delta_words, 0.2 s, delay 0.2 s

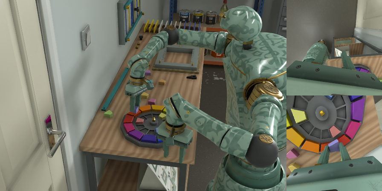R -44 895 1338, -9 99 -14, -54 -17 -83, 32. L 103 827 925, 0 100 0, -87 0 49, 48. Base. Camera 973, 0 53 85, 100 1 0

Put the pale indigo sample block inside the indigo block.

R right 50 down 12 near 85 tipnear 2 ccw 15 tipleft 1 close 13 L right 0 B500500500
